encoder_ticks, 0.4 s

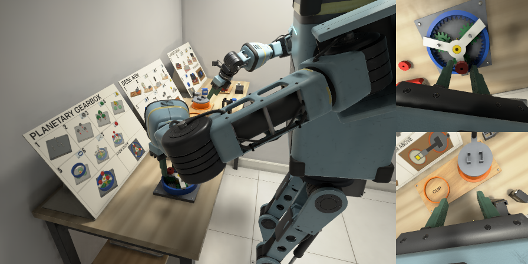R joints 33 71 -46 122 -143 72 71, 407 -395 124, 47 -16 -87, -34 -94 -1, 60. L joints 71 35 -87 95 -112 80 -147, 429 163 61, -1 0 -100, 48 88 -1, 35. Torso joints 518. Base. Camera 160 769 576, 23 -84 -49, -96 -27 0
2419,2853,1522,3442,423,2868,2857,60,2855,2441,1058,3129,775,2963,378,35,518,0,0,2048

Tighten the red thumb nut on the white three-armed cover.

2418,2852,1521,3440,422,2868,2856,60,2795,2436,1136,3129,733,3007,902,34,519,0,0,2048
